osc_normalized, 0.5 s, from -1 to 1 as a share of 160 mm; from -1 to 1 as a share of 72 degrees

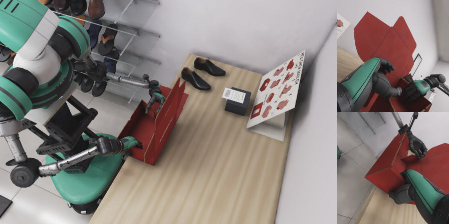R 475 -60 824, 30 -2 -95, 5 100 -1, 6, tips 15 41 122, 21 61 124, 4 61 125, -12 66 121, -27 63 109. L 486 152 904, 2 -100 -2, -88 -1 -47, 57, tips 16 -12 125, 21 -83 125, 4 -84 125, -12 -85 121, -24 -88 109. Base. Camera 864 -555 1952, -23 56 -80, 92 40 1

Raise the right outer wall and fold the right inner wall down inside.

[0.000, 0.004, -0.107, 0.000, 0.000, 0.000, 1.00, -0.001, -0.026, 0.012, -0.006, 0.008, 0.007, -0.001, 0.006, 0.001, 0.000, 0.000, 0.000, 0.000, 0.000, 0.000, -0.001, 0.000, 0.003, -0.002, 0.007, -0.002, -0.21, 0.000, 0.000, 0.000, 0.000, 0.000, 0.000, 0.000, 0.000, 0.000, 0.000, 0.000, 0.000, 0.000, 0.000, 0.000, 0.000, 0.000, 0.000]
